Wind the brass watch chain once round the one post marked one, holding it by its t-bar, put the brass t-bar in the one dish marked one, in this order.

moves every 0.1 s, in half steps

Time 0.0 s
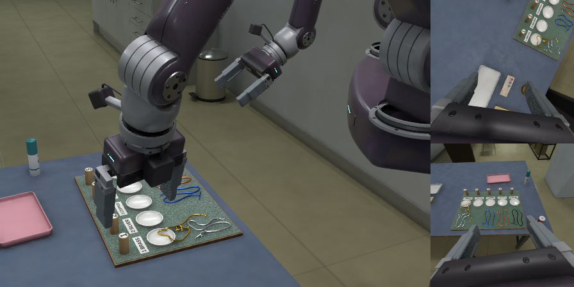C526 R510608551426557465450487585094e569510556 L475600408484595527578495562094e527495410

R502498499500500500460 L503498501
R498500479500500500460
R487504446499498498467
R479510418498496496500
R475514402498496496500
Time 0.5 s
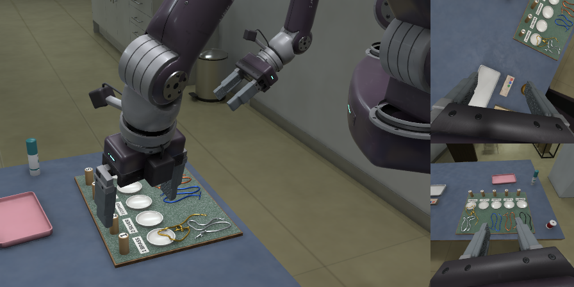C526 R506610538428558463448489585052e566510550 L475600408484595527578495562094e527495410

R475516398498496496500
R476518399498496496500 L502498499
R477524401498494496500
R477530401498494496500
R475536405497494495500
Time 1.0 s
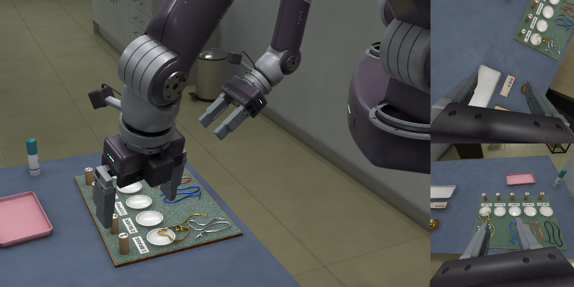C526 R499617510432561459444492582052e558515533 L475600408484595527578495562094e527495410

R474542408497494495500
R474550412497494495500
R477560417496492493500
R479570430496492493500
R479578443496494493500
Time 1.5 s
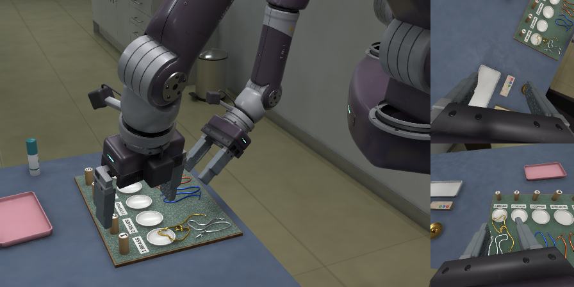C526 R491634488439564454438498579052e548529519 L475600408484595527578495562094e527495410

R484576461497496495500
R490568476499496498500
R494546489
hold
R504502503
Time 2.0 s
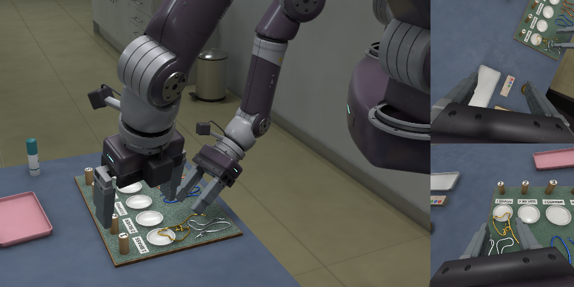C526 R489646483441565452437500577052e543543515 L475600408484595527578495562094e527494410

hold
hold
hold
R501498502
R502496504
hold
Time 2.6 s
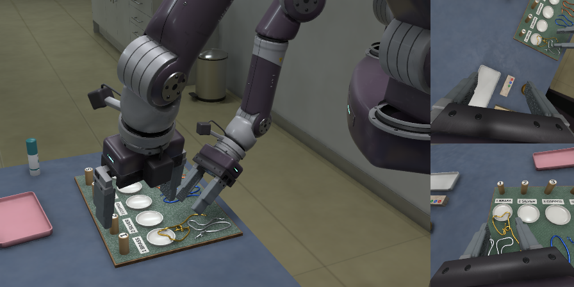C526 R489646483441565452437500577052e543543515 L475600408484595527578495562094e527495410

hold
R502502499500502500461
R497518495500506500500
R493536490500512500500
R493540490500514500500
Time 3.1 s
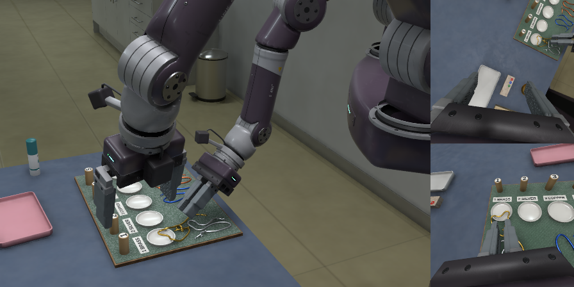C526 R487652481438565455441500581013e543547513 L475600408484595527578495562094e527495410

R497536495500514500500
R500528500
R503520501499504503500
R503510501
R503502501500500500500
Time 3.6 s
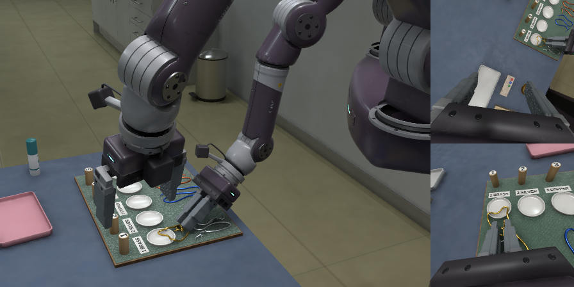C526 R487658481436564458446500584013e544555510 L475600408484595527578495562094e527495410

hold
R503498501500500500487
hold
hold
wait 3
R502480504
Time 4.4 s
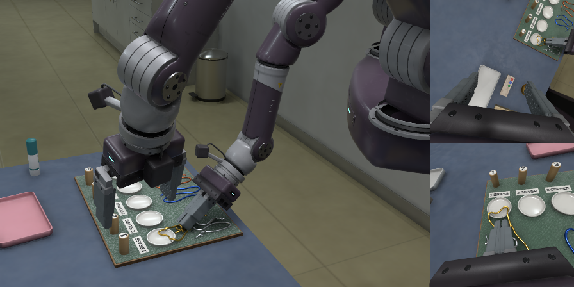C526 R487658481436564458446500584002e543554510 L475600408484595527578495562094e527495410

R502460504
R499438503
R500422504498498501500
R502412508498496501500
R504410512
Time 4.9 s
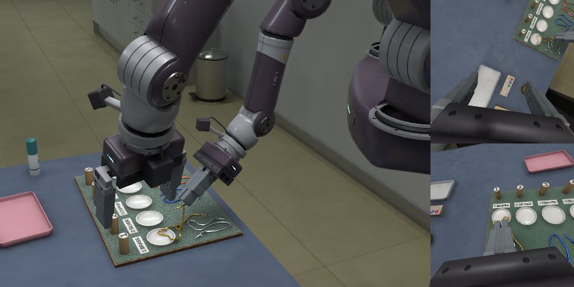C526 R487641482436564458445500583002e546538512 L475600408485595528578495562094e527495410

R503410514498498501500
R507410517499496503500
R513408520
R516408526498498501500
R519408528
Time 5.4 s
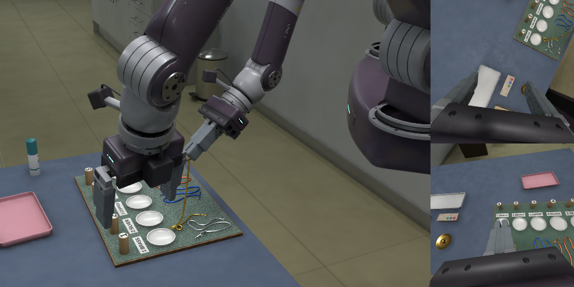C526 R490617487436563456443500582002e554517517 L475600408485595528578495562094e527495410

R524410533498496501500
R530408536
R529408537
R508406528500498500500e532424517 Le500502500
R482404517498496501500
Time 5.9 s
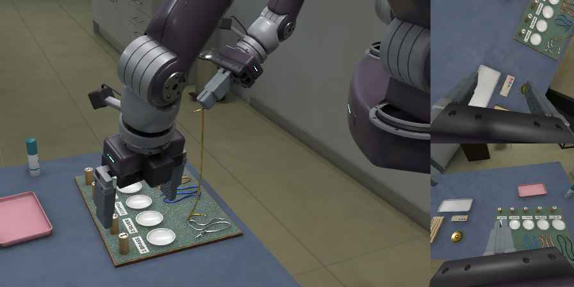C526 R495592496436562455442499581002e566496523 L475600408485595528578495562094e527495410

R457408513
R441418517498498501500
R427438520498498501500
R416458524499498503500
R412474526499498503500
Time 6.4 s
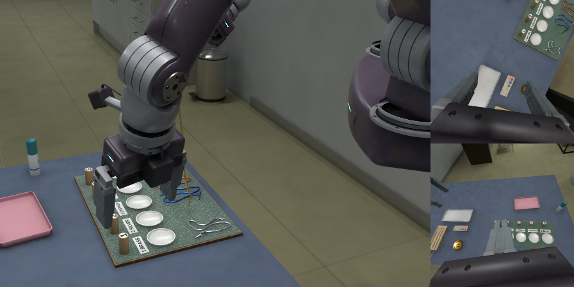C526 R478573500437562452439500580002e561487526 L475600408484595527578495562094e527495410

R411486529499498503500
R413496528
R415502527499500503500
R424506524499500503500
R438508519499498503500
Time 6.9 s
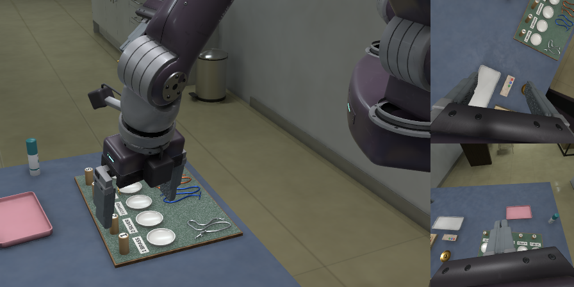C526 R454573507438561451438501578002e545496530 L475600408484595527578495562094e527495410

R454510515
R470512511
R485508506
R498502501499500503500
hold
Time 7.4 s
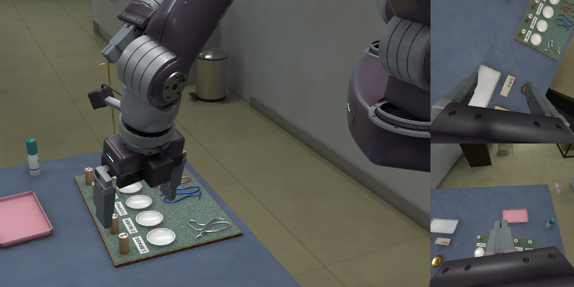C526 R446576509438560450437500578002e539501532 L475600408484595527578495562094e527495410

hold
hold
hold
hold
hold
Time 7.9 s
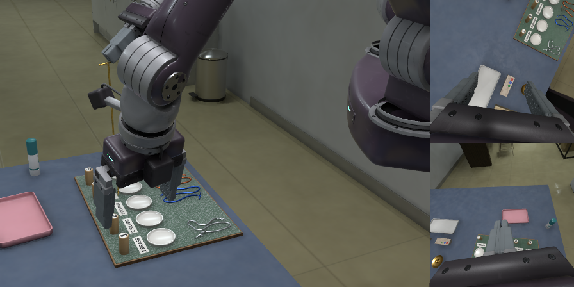C526 R446576509438560450437500578002e539501532 L475600408484595527578495562094e527495410

hold
hold
hold
R504498503
hold
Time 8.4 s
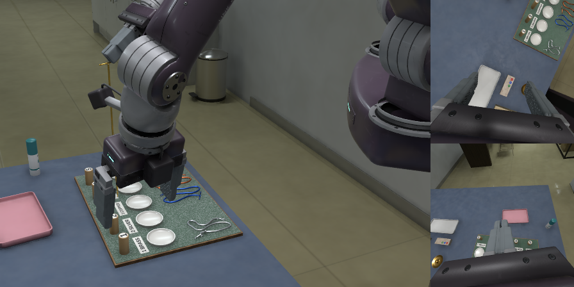C526 R446576509438560450437500578002e539501532 L475600408484595527578495562094e527495410

hold
hold
hold
hold
hold
